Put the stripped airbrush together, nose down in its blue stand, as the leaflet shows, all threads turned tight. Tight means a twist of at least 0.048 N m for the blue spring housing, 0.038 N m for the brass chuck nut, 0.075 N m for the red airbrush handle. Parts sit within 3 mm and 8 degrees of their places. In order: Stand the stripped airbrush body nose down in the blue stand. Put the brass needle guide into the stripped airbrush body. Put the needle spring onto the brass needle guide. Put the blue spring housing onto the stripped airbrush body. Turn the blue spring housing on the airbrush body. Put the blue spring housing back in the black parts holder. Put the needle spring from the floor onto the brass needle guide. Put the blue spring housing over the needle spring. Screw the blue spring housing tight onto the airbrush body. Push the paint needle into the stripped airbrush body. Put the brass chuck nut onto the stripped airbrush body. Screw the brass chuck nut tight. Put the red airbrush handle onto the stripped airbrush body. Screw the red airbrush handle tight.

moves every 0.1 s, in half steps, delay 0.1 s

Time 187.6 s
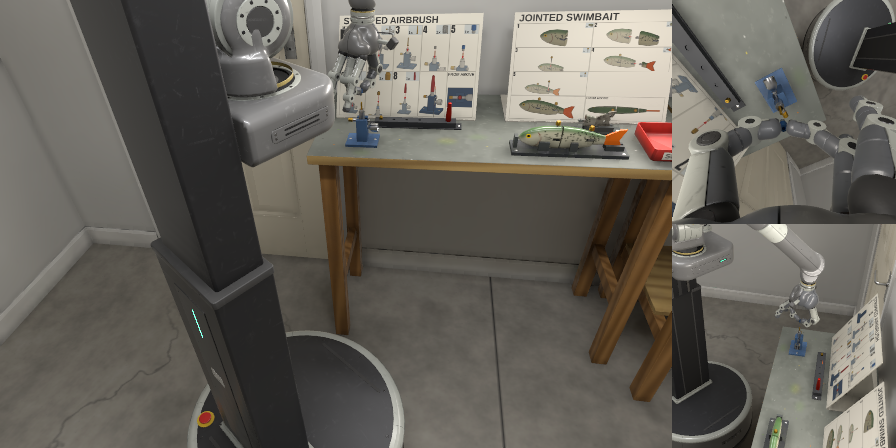C538 R505624553494600493436491424005t500484657i530595677m500513660r470595676e526489486

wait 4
R500504500
R500508500
R500514500498500500500
R502518500
R502518500498500500500
R502514500
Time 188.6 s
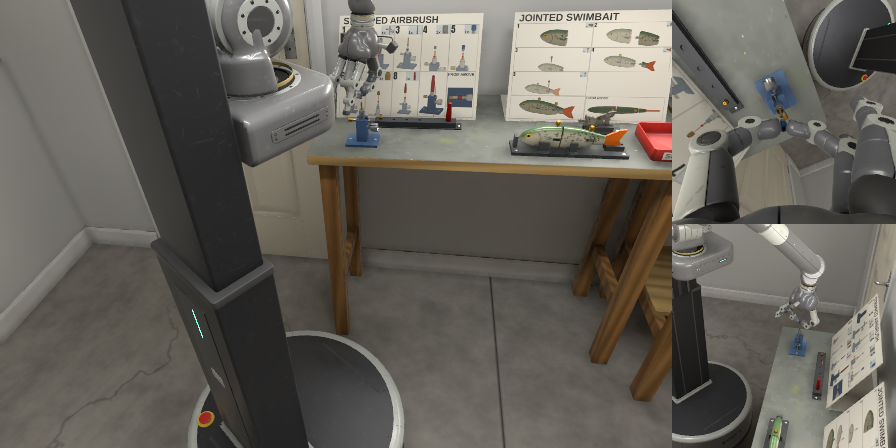C538 R505627553494599492436490424005t500484657i530595677m500513660r470595676e527491487

R500512500
R498508500
R498504498
R500504498
hold
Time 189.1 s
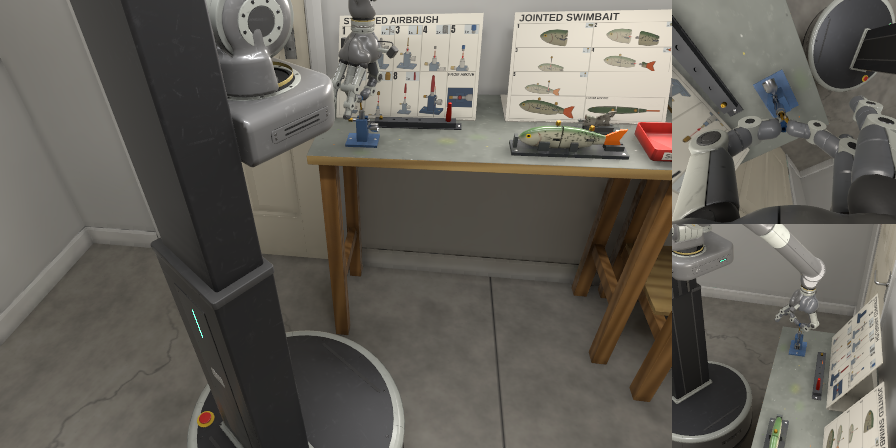C538 R505629553494599492436490424005t500484657i530595677m500513659r470595676e527493489

hold
hold
hold
hold
R500502500
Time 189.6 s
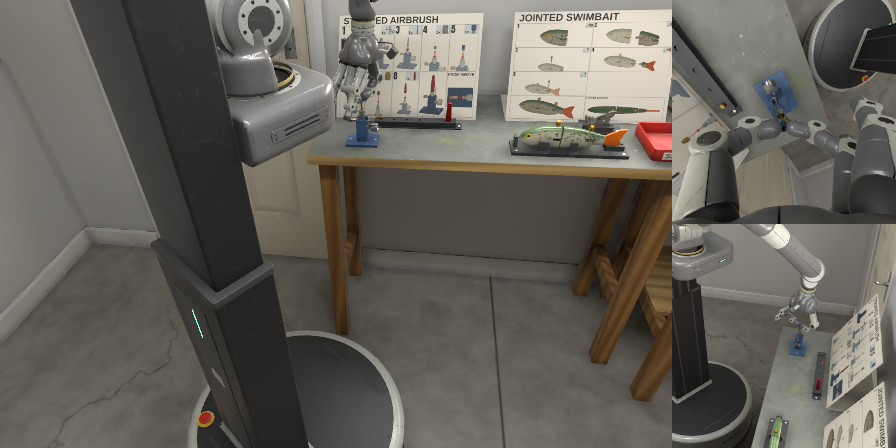C538 R506629553494599492436490424005t500484657i530595677m500513660r470595676e527493489

R500506500
R500512500
R500516500
R500516500
R500512502
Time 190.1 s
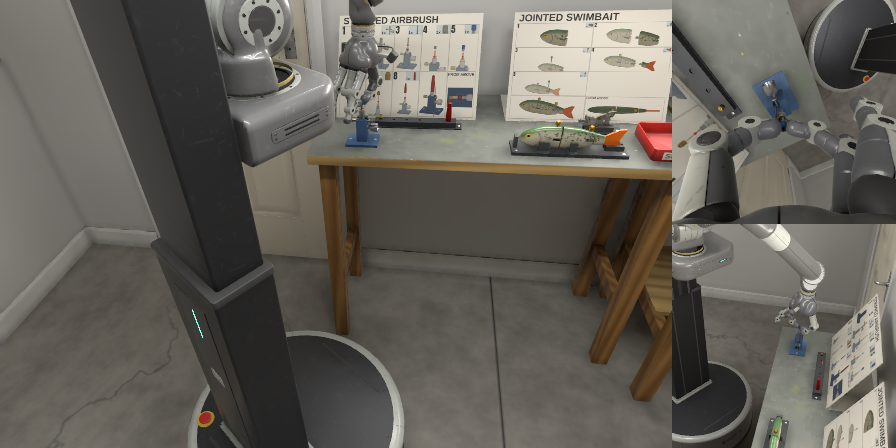C538 R506632553494599491436489424005t500484657i530595677m500513660r470595676e527495490

R500508502
R500506500
R502504500
Rt500503499m500492496r500499500
R500500500
